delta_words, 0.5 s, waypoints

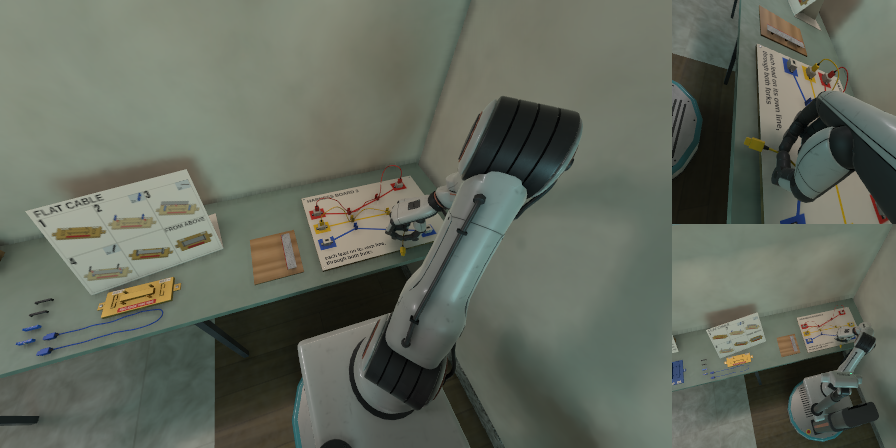R 242 740 515, 8 100 -1, -97 8 24, 0, tips 25 57 155, 27 74 157, 9 61 94, -14 58 84, -30 57 76. Base. Camera 1580, 0 78 62, 100 0 0

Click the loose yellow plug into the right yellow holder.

R right 34 up 9 away 44 tipnear 11 cw 22 tipright 13t500508496i501493497m500503496r499503496l500501497
